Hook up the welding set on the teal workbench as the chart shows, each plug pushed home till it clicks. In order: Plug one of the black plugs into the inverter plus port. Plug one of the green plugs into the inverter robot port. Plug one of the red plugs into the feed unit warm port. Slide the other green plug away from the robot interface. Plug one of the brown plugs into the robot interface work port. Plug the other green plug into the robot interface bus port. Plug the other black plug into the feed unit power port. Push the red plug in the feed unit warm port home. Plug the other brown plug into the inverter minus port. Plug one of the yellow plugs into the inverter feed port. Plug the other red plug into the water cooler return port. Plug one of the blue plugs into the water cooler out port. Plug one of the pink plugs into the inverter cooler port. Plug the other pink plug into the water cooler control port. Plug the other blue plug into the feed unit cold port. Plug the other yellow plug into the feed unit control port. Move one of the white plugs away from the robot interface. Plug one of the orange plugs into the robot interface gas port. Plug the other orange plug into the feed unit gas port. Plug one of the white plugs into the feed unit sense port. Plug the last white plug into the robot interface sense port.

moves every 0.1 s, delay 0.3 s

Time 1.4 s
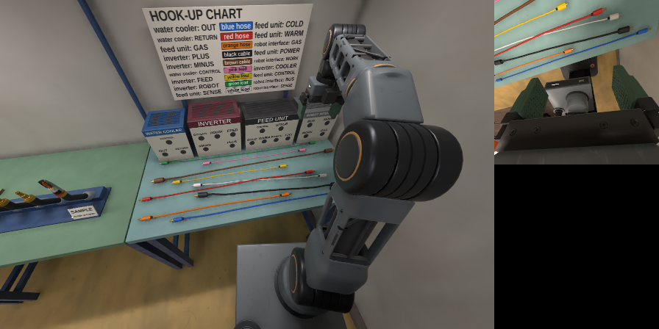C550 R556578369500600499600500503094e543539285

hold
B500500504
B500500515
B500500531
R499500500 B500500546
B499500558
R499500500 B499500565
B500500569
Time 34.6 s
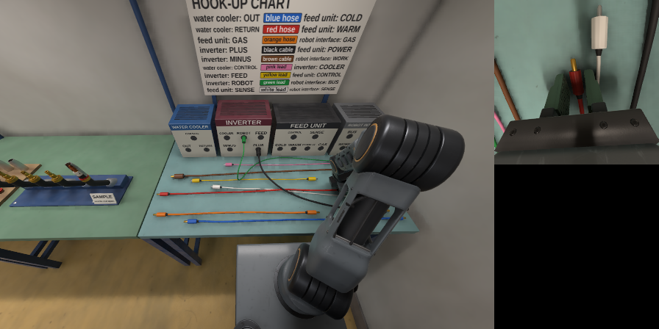C550 R602655344539592501503500400024e557544294

hold
hold
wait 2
R500503502
R499497501
R498485500
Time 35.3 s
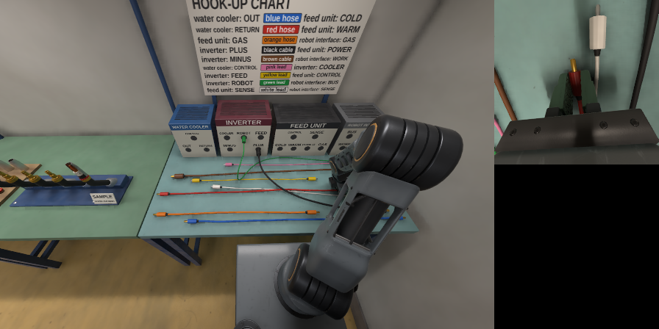C550 R602655344539592501503499400015e557545295

R508476499
R526475500
R542480502499499500500
R548485503500497500500
R540489504500492500500
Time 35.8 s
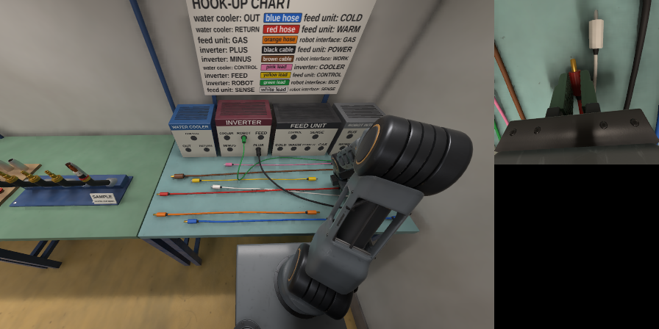C550 R603650344539592502503500400014e556543291

R523493506500487499500
R504495506500483499500
R489495505500482500500
R479495505500482500500
R474495505500482500500
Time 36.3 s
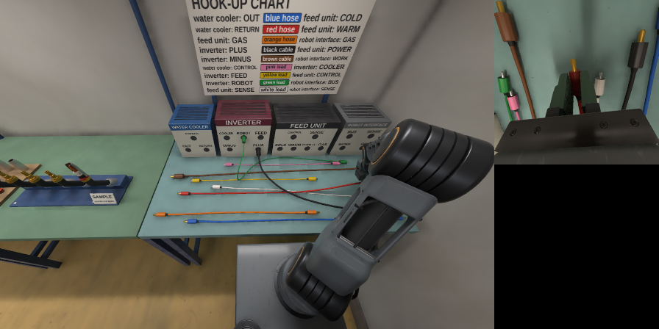C550 R623642346538592506515500401014e562544290

R471495505500482500500
R470495505500482501500
R470496505500483501500
R470496505500482500500
R470497505500482500500
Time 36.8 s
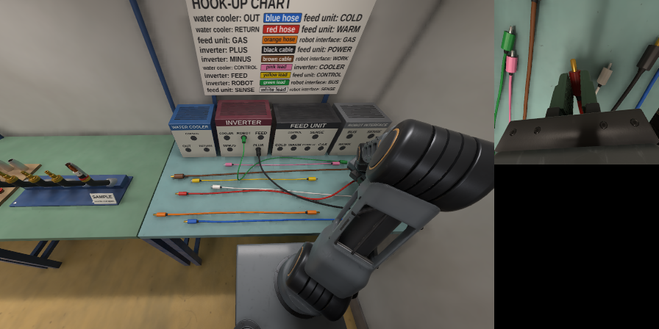C550 R612639349535592519548500412014e556541285

R469498505500482500500
R468499505500482501500
R468499505500482501500
R468501507500482500500
R467502509500482500500
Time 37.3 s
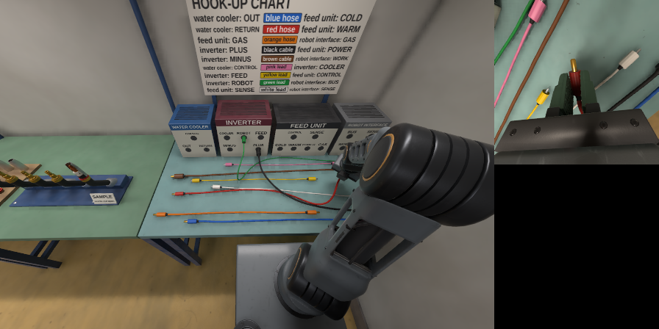C550 R596637352526592529575500434014e550538279

R467503513500482501500
R466504517500482501500
R466505523500482500500
R466506529500482500500
R467508535500483501500
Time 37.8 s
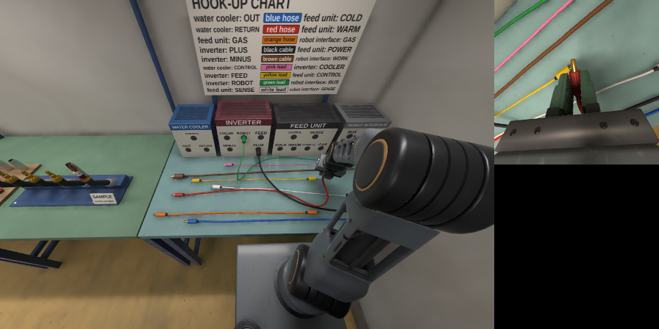C550 R578638356515592536593500463014e546537278

R469509540501484501500
R477509538501488500500
R486508531500493500500
R494506521
hold
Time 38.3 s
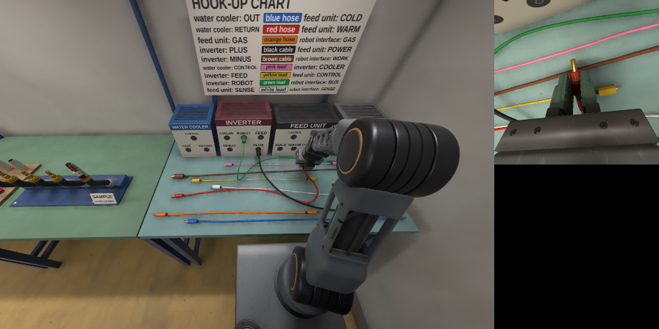C550 R560642373502592539600500495014e546541290

R500500502
hold
hold
hold
hold
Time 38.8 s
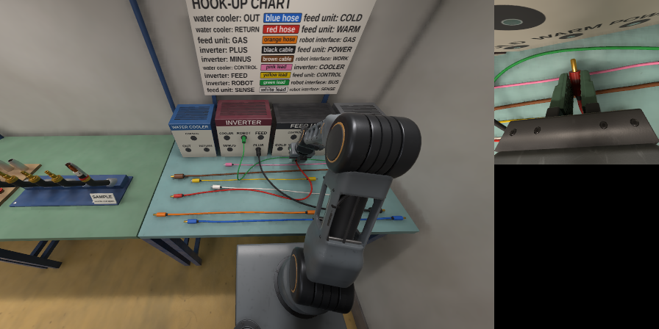C550 R556644382499592539600500502014e546544298

hold
hold
hold
hold
hold
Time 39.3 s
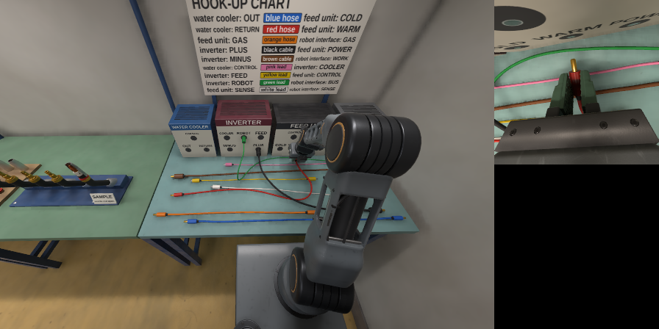C550 R556644382499592539600500502014e546544298

hold
hold
hold
hold
R501497506
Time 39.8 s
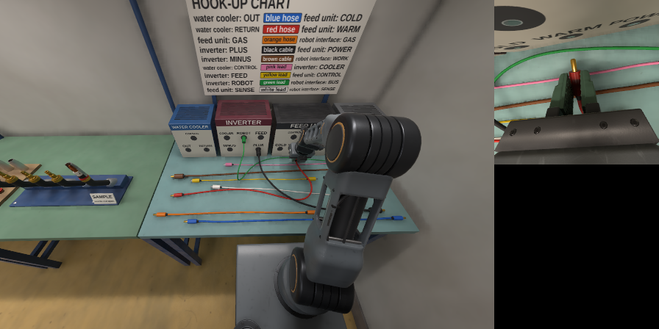C550 R556644382499592539600500502014e546544298

R502495511
R502497511
R502499509
R501501508
R500501507
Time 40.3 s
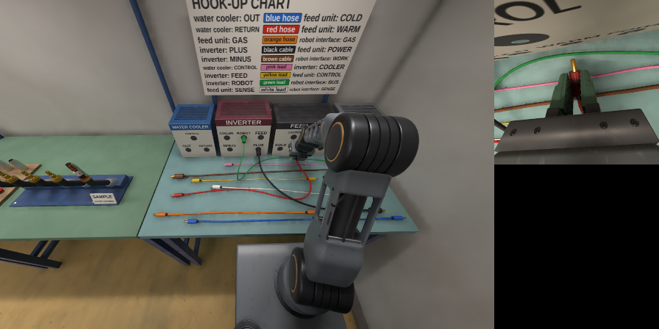C550 R556643385499592539600500502014e546545299

R500501507
R500500507
R500499509
R500500513
R500500513
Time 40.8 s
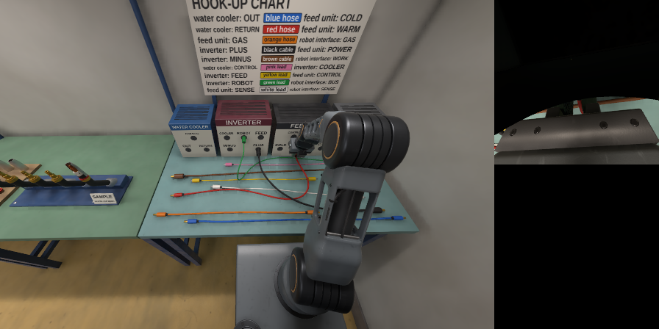C550 R557644389499592539600500502014e546547302

R500500514
R501500513
hold
hold
R501500504
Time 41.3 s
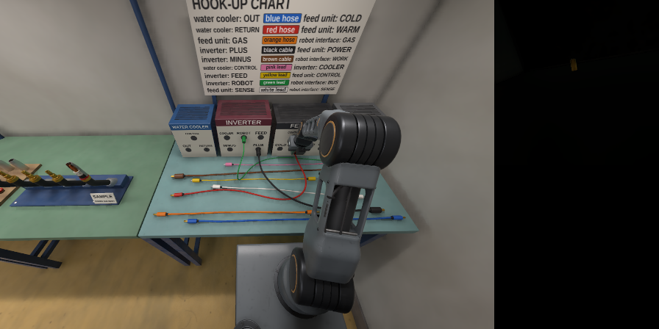C550 R556644393499592538600500502014e546549306

R501500498501501500514
R501500496
hold
hold
hold
